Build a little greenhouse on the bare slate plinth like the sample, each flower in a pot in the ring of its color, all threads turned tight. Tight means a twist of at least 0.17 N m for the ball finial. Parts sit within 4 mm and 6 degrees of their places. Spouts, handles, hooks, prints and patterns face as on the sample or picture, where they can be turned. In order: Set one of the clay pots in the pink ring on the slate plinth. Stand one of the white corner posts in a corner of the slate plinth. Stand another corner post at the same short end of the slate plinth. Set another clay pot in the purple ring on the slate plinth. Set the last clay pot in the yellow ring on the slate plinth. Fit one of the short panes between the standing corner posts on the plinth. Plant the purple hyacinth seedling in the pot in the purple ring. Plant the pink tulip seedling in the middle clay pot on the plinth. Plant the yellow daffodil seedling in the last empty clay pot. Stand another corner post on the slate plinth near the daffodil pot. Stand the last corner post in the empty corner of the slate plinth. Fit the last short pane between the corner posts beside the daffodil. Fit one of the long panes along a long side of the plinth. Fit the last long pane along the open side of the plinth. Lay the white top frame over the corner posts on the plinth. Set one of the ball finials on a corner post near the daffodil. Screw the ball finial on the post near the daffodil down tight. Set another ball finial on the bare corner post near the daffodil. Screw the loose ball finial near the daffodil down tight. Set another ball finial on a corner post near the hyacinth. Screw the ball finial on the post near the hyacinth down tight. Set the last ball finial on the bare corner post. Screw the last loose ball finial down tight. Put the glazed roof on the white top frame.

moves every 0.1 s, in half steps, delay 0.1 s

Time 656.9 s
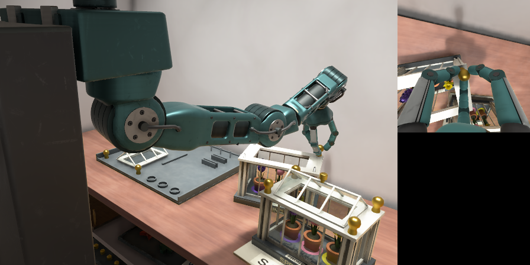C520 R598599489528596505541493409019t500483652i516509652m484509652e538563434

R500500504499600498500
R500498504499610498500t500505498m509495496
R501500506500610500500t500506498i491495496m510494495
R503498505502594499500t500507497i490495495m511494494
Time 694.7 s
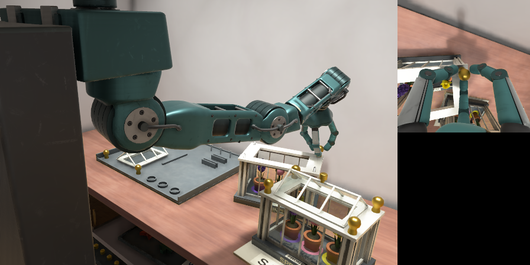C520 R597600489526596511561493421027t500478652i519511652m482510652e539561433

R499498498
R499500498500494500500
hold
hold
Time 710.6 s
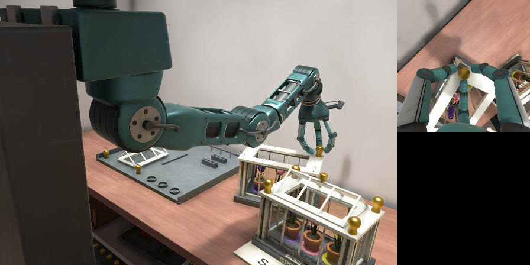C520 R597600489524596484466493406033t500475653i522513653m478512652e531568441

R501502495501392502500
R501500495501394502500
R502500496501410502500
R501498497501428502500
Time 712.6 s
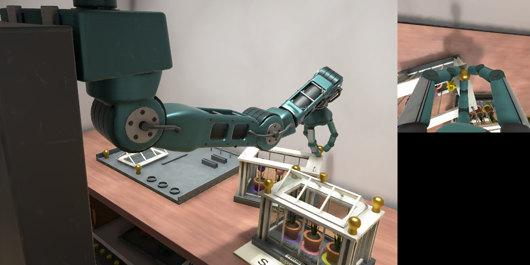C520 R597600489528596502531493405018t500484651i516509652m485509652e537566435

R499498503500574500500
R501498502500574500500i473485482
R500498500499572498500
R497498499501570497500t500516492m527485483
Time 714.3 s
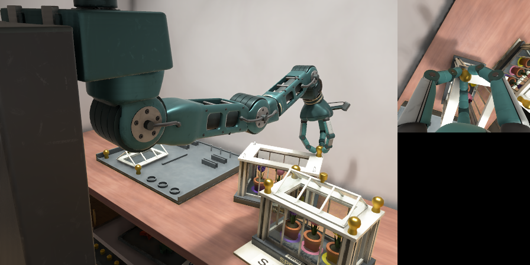C520 R599600490518596478440493420017t500487651i516509652m483510652e531559444

Rt500514493i471487481m529488482
Ri471488481m529488482
Rt500513493i473487482m527488483
R497500499498500501500t500506497i486494493m514494493
R495500499495496503500t500500499i499500500m501500500
R493500497491486505500t500499500i501500500m499500500
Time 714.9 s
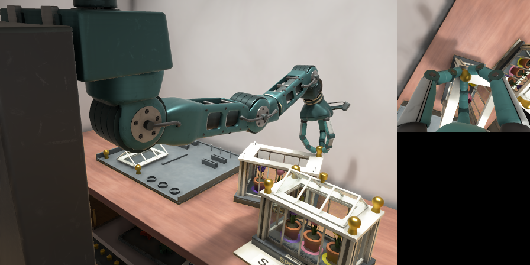C520 R599600490518596478441492420017t500487651i516509653m483510652e531558444

R492500498488472507500t500499500i501501500m499501500
R493500497490456506500t500499500i501501500m498501500
R492500495495442503500t500499499i501501499m497501500
R495502491498422501500t500499499m499501500
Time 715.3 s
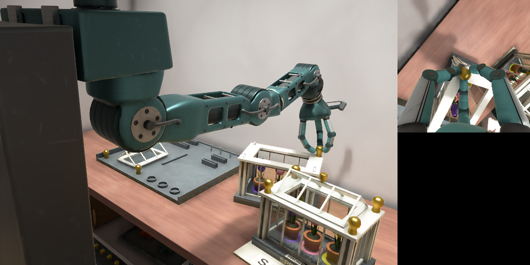C520 R598600490519595475458485411023t500483652i519511653m481511652e532555444

R495502491498400501500m501500500
R497500490498386501500t500501499
R498498492501382502500t500501499
R499498494501394502500
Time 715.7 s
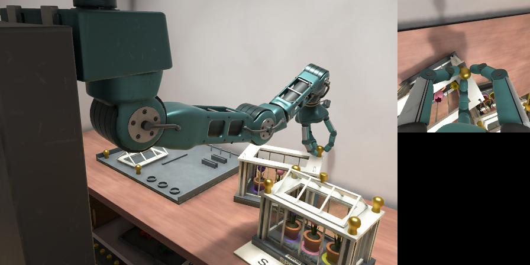C520 R597600489531595491523483404026t500482651i520511653m481511652e535565438

R500498496501412502500t500502499
R499500498499442503500
Rt500501500
hold
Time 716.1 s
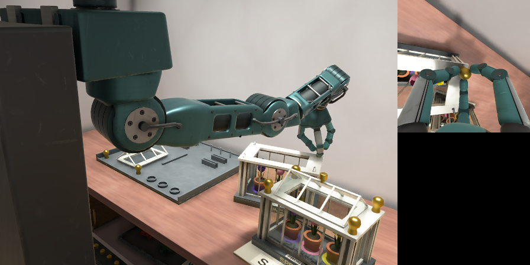C520 R597600488529595511575484436025t500483650i520512653m481511652e540555434

R499500498500500500500
hold
hold
Rt500496502
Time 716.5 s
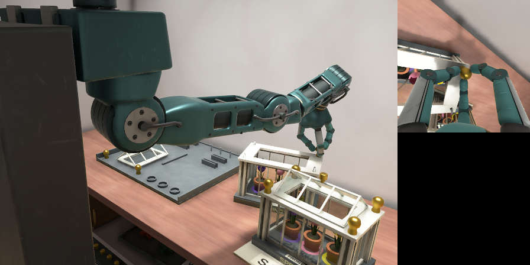C520 R596600488529595512577484438025t500483650i521512653m481511652e540554434

R500500500500504500500t500501502m504498500
R501500502500506500500
R501500502500510500500t500504501i499500500m504498500
R498500501500516500500t500505500m504498500
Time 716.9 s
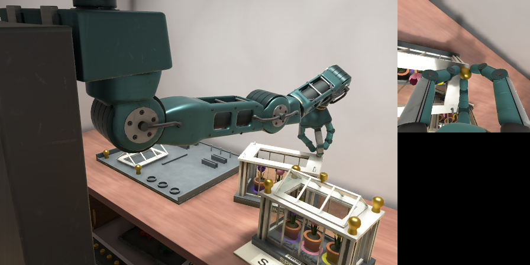C520 R597600488529595511575484436023t500483653i520512653m484509652e540555434

R499500503500528500500t500500499m504497500
R499500503500540500500t500502499i498499499m502499499
R500500504500552500500t500510495i487493494m511494493
R501500506500558500500t500517492i480489489m518489488
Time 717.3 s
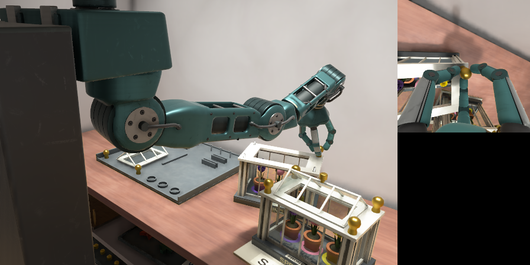C520 R596600489531595504558484420021t500484653i520512653m486508653e538560435

R501500506499566498500i480488489m518489488
R503498505501570497500t500516492i477487487m520489487
R505498504501572497500t500517491i474485484m522488485
R508498502502572499500t500517490i470483481m523487484
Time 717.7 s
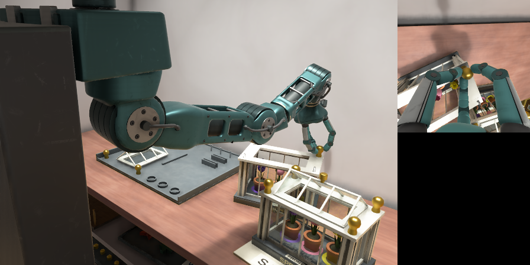C520 R596600490529595489516484403016t500489651i521512653m488507651e534564439

R506498499500572500500i470483481
R505498497499570498500t500514492i471484483m524487484
R504498495499560498500i471484482m525487483
R500498493500546500500t500510494i471484482m525488483
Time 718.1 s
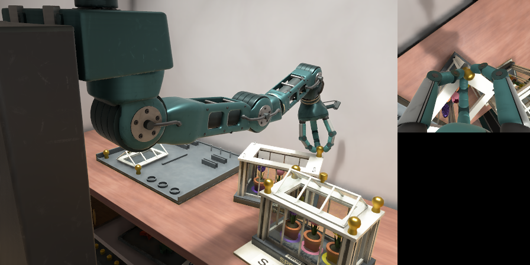C520 R597600491521595477468484407014t500493649i521512653m487507651e532558443

R498498492500528500500i470484482m526488483
Rt500507496i470484482m526488483
Ri470485482m526489483
Ri470485482m526489483
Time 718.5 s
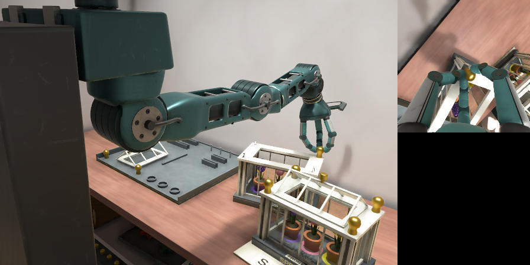C520 R598600490518595474453485413012t500495648i521512653m488507651e532551445

R495498496t501505497i469485481m527490482
Ri469486481m527491482
R497498499500500500500t501505497i469486481m527491482
Rt501505498i468486481m527492483
Rt501504498i468486480m528492482
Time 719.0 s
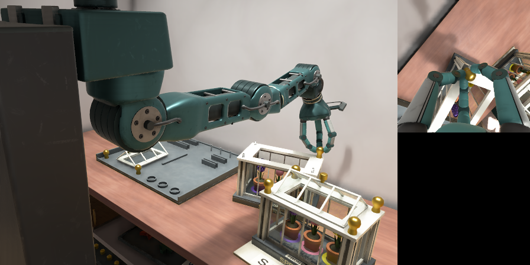C520 R598600490518595474453485413011t500496648i521512653m488507651e532551445

Rt501504498i468486480m528492482
R497498499500500500500t501503498i474488485m522491486
R497498499502496499500t500501500i489496496m509498496
R496498498503492498500t500499500i500500501m499500500
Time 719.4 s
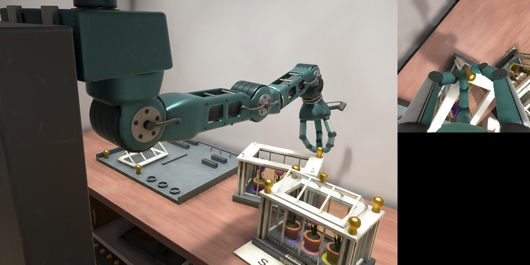C520 R598600490518595475454485413012t500495648i521512653m488507651e532552445

R495498496508480498500t500499500i501500500
R496498493510468497500t500498500i501500500m499501500
R498500492508458498500t500497500i501500499m498501500
R498500492504450500500t500493501i503501499m495503500
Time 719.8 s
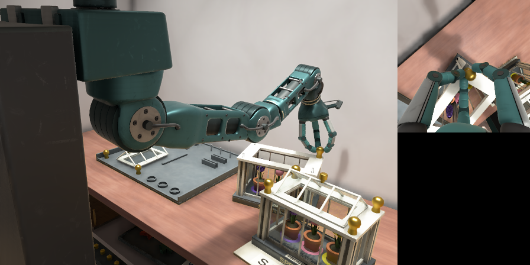C520 R597600490524596484469492405016t500494649i524514654m487508651e532564442

R500500488501434502500t500488503m494503501
R503500489498420501500t500489503i501501499m494503501
R503500489500412500500t500491502i498499500m495503501
R500498493501412502500t500495501i497498500
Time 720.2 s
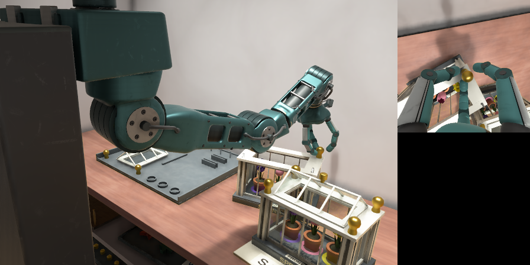C520 R597600489528596498519492402031t500482651i526515653m480512652e535568437

R501500495501422502500i496498500
R499498498501438502500i496498500m502499500
R497500499501464502500i496498500
R500498500m503498500
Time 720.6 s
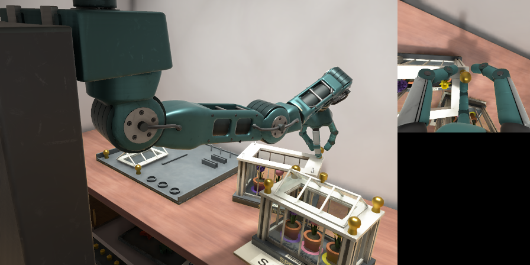C520 R597600488525596512564493424031t500478652i522512653m478513653e540561433

hold
Rm503498500
Rt500501500i498499500m502499499
R501500502500502500500t500504500i495497500
R501500502500506500500
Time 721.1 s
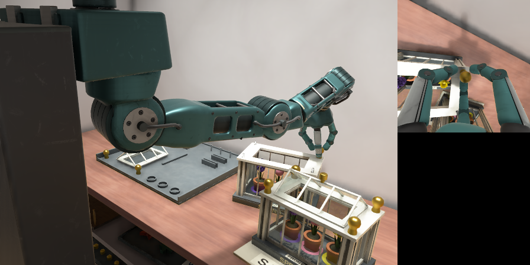C520 R597599488525596513566493425029t500478652i519511653m478512653e540558432

R501500502500510500500t500504500i495497499
R501500502500514500500t500504500i495497499
R501500502500526500500t500504501i499500500
R501500502500538500500t500504500m502499499
